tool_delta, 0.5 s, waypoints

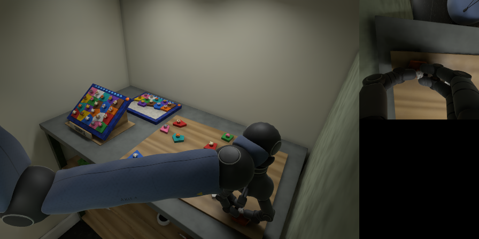R 183 540 359, 1 100 0, -83 0 55, 4, tips 0 -17 158, 15 11 160, -15 9 159. Base. Camera 563, 1 54 84, 100 -2 0

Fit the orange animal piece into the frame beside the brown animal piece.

R498504472500501501496t500503499i500498499m500499499 B500500500
